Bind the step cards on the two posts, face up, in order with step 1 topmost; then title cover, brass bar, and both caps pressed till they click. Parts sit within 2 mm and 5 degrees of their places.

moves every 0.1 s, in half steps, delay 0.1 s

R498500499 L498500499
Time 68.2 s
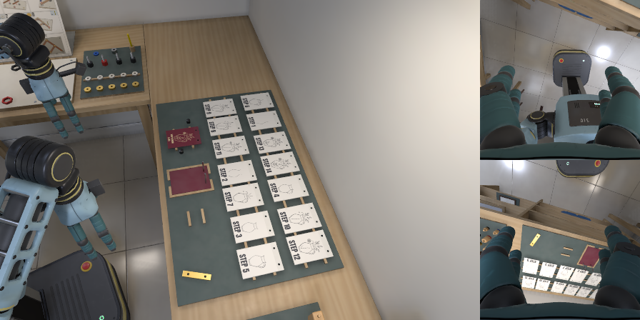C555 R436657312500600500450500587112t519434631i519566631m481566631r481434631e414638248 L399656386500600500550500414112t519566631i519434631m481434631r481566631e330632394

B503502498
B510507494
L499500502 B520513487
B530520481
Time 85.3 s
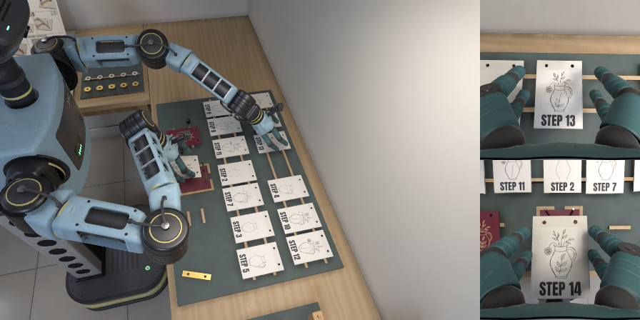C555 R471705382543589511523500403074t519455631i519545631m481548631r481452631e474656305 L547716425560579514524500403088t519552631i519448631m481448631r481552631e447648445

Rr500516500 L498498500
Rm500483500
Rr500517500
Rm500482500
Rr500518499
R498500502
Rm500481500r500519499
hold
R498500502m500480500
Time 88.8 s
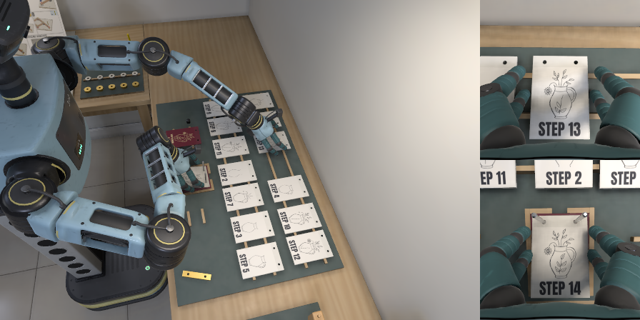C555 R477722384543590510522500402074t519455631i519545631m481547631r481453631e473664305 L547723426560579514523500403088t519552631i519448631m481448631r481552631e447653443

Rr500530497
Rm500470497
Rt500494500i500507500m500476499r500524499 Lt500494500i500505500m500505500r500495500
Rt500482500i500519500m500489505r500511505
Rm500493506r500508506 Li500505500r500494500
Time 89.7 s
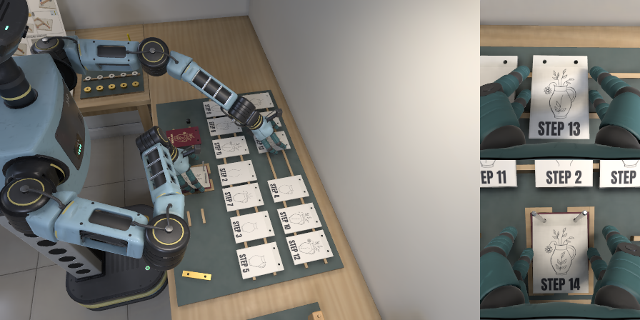C555 R477722384543590510522500403110t519437631i519563631m481548636r481452636e473664305 L547723426560579514523500403076t519545631i519454631m481450631r481549631e447654443

Rm500507499r500494499 Lt500502500r500495501
Rm500510498r500492498 Lt500504500m500505500r500495500
Rm500512497r500489496 Lm500506501
Rm500511496r500489496 Lm500507500r500494500
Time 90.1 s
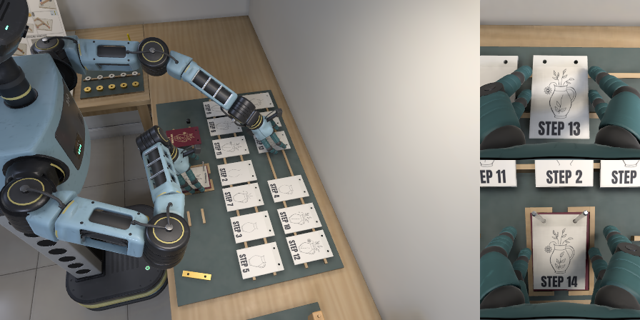C555 R477722384543590509522500402111t519436631i519564631m481553635r481447635e473664305 L547723426560579514523500403072t519544631i519456631m481451631r481548631e447653443

Rm500508496r500490495 Lr500493501
R498500502r500495498 Lm500509501
Rm500502499r500499499 Lm500509501r500492501
R498496502t500505500i500494500m500495500r500506500 Lm500510501
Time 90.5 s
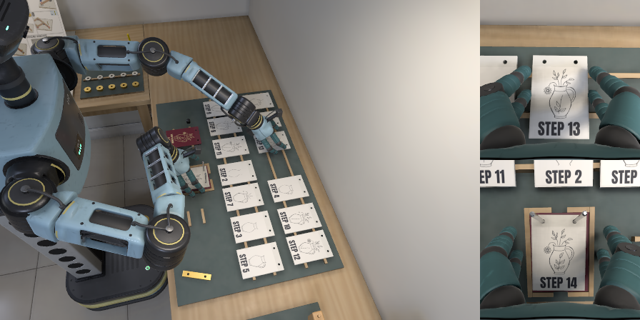C555 R477723384543590510522500402111t519436631i519564631m481564631r481436631e473664305 L547723426560579514523500403074t519545631i519455631m481451631r481548631e447653443

R500474500t500511500i500488500m500488500r500513500e504482499 Lm500511501r500491501
R500448500t500511500r500512500 L498500500
R505418497t500510500i500490500m500489500r500511500 L498486500m500512501r500490501
R512402492t500502500i500496501m500497501r500504501 L496468499m500512500r500489500
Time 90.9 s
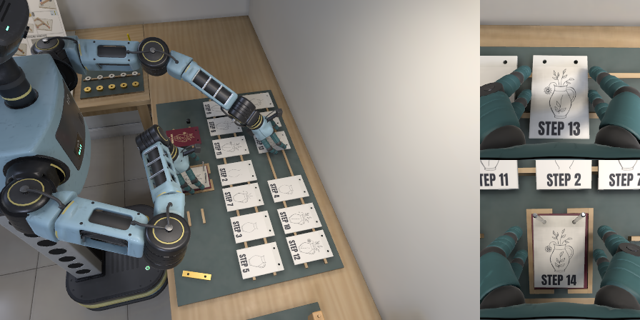C555 R477719384543590510522500402093t519446632i519555631m481555632r481445631e473662305 L547723426560579514523500403074t519545631i519455631m481452631r481548631e447653444

R541410475t500506500i500490501m500491501r500510501 L487444494m500512500
R569432455t500500499i500499500m500499500r500502500 L472430487m500512500r500488500
R598462440t500504500i500494500m500494500r500506500 L448434471m500513500r500487500
R612484430t500501500i500501499m500501499r500500499 L426448457e484426532
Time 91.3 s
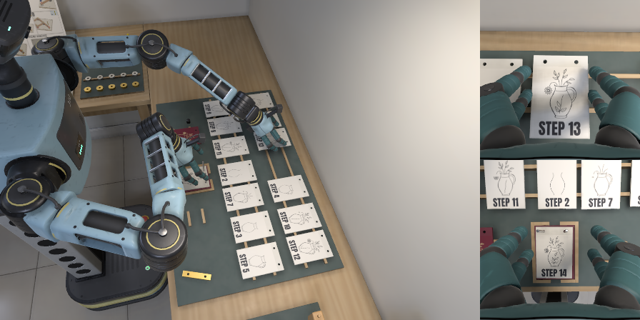C555 R483705380543590510522500403079t519451631i519547632m481548632r481454632e473655300 L546716425560579514523500403074t519545631i519455631m481453631r481548631e446648447

R621496425501500496500t500505501i500494500m500495500r500506500 L410462446500500502500r500486500
R621500424501500494500t500499499i500502499m500502499r500497499 L400470442499500506500m500514500
R621502424501500492500t500499500 L398472442499500508500r500485500
R621504425501500492500 L398474442498500512500m500515500
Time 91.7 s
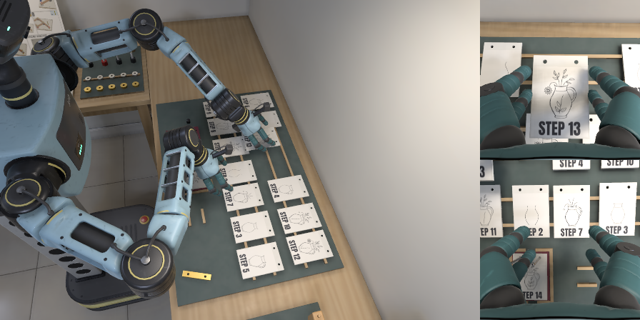C555 R502703368543590511523501403074t519454632i519545632m481546632r481456631e468653287 L533709417560579514523500403074t519545631i519455631m481453631r481548631e443635452

R621508425501500492500t500499500 L398476442498500512500r500484500
R621510426501500492500r500499500 L398478442498500514500
R619514425502500490500i500501500 L398482442498500512500m500516499r500483500
R618516427502500490500 L396484441498500512500e492468490
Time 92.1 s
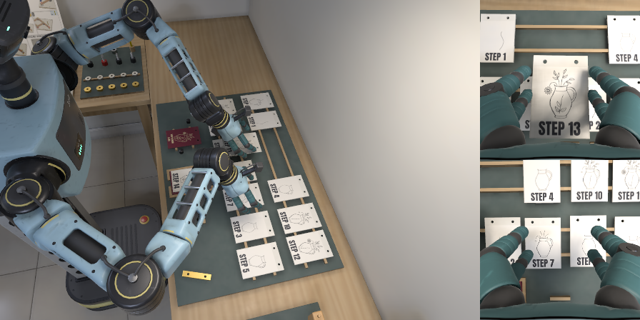C555 R523704356546588511523501403080t519452631i519548631m481549631r481452631e464654281 L516705407555582513522500403074t519545631i519455631m481453631r481548631e441628454

R618518427502500490500 L397492439498500512500r500482500e495472485
R618518427502500490500 L397496439496500513500m500517500e496474479
R618520427502500490500 L397500439496500513500r500481500e500484478
R618520427500500490500 L396500441498500514500e500488476
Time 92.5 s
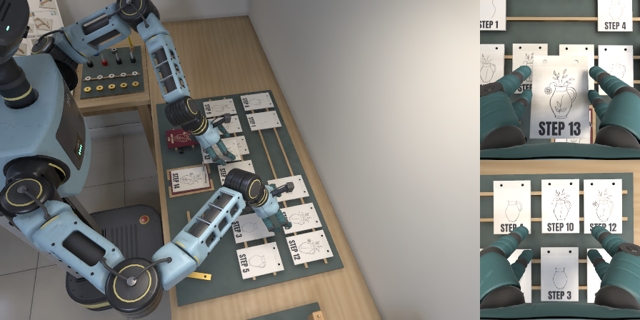C555 R544707343550586513523501403081t519452631i519548631m481549631r481452631e464655280 L499703397550586512522500403074t519545631i519455631m481453631r481548631e439623452

R616522431500500490500 L400500444498500512500m500518500r500480500e502492474
R607526435500500490500 L410504448498500512500r500480499e505494470
R577536453501500492500 L430514459m500519499r500480499
R548542472 L452522473m500520499r500479499
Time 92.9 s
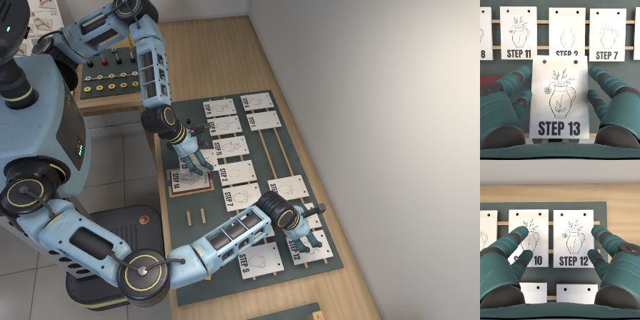C555 R564711331554583513523501403081t519452631i519548631m481549631r481452631e467658286 L483703387545589510522500403074t519545631i519455631m481452631r481547631e439620447

R520534489 L474520487
R504520499499500496500 Lm500521499
Lr500478499
hold
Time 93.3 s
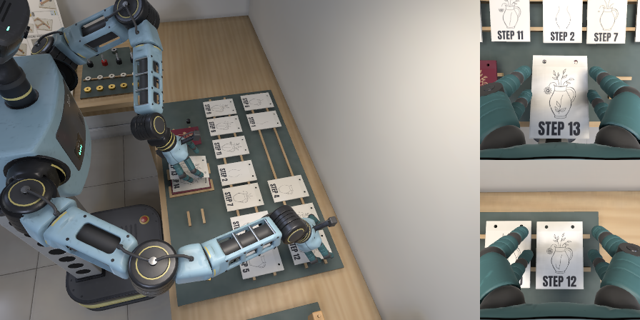C555 R570716327555582514524501403081t519452631i519548631m481549631r481452631e469660291 L477706383543590510522500403074t519545631i519455631m481452631r481547631e440621444

Lm500522499
Lr500477498
Lm500523499
hold
R497498504 L497500504m500524499r500477498
Lr500476498
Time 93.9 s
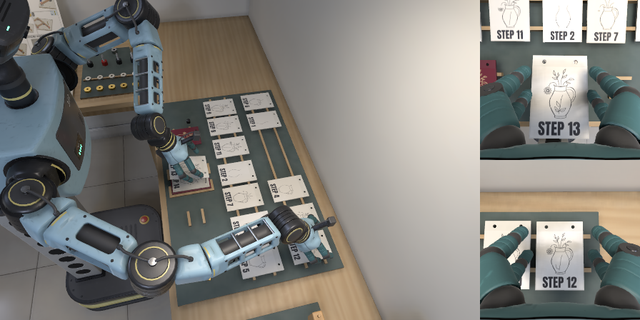C555 R570717327556582514524500403081t519452631i519548631m481549631r481452631e469660290 L477706383543590510522500403074t519545631i519455631m481452631r481547631e441621444

Lm500525499
hold
L498498502m500526499r500475498
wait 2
R496502499500502500500 L498500502m500527498r500474498
R494508497 L497504504
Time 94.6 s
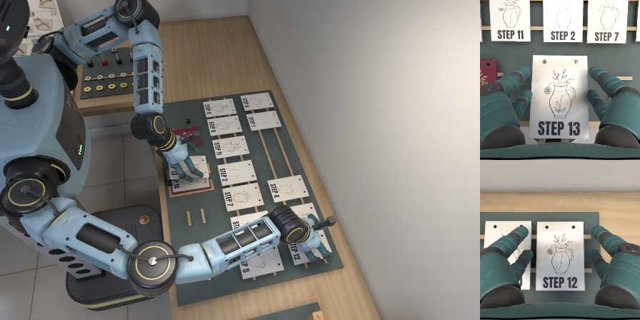C555 R570717327556582514524500403081t519452631i519548631m481549631r481452631e469660290 L477706384543590510522500403074t519545631i519455631m481453631r481547631e440621445

R495512495 L497518504500498500500m500528498
R495514495 L498532502
R496514497 L498544502r500473498
R496514497 L498550502m500529497
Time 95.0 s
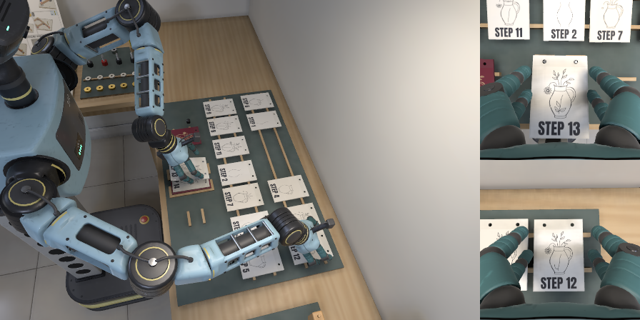C555 R570719326556582513523500403081t519452631i519548631m481549631r481452631e469661290 L477710384542590510523500403074t519545631i519455631m481453631r481547631e441622444

R498514500 L498552502
R498516502 L498552502m500530497r500472498
R498516502 L498546502
R496516501 L498538502m500530497r500472497
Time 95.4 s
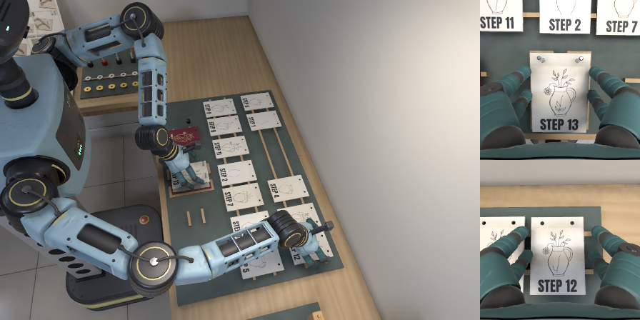C555 R570722326556582513523500403081t519452631i519548631m481549631r481452631e469662291 L477719384542590510523500403074t519545631i519455631m481453631r481547631e443627442

L498524502m500531497r500471497
hold
Rr500501501 Lm500531496
Lm500532496r500470497
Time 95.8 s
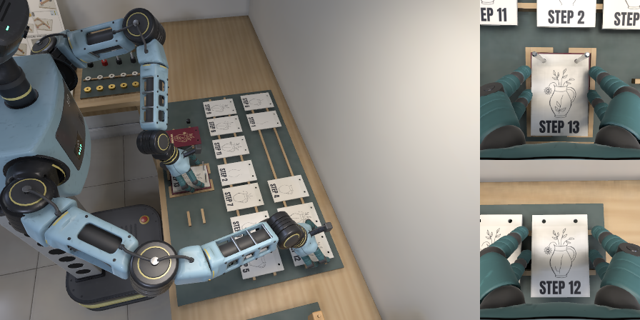C555 R570723326556582513523500403081t519452631i519548631m481549631r481450631e469663291 L477723384542590510523500403074t519545631i519455631m481453631r481547631e444630441

Rr500502501
Rm500499501
Rt500502500i500496500m500495500r500504500 Lt500513500i500487500m500520502r500482502
Rt500506501i500491501m500490501r500509501 Lt500518500i500481500m500512505r500490505
Rt500509500i500485500m500484500r500515500 Lt500517500m500508506r500493506
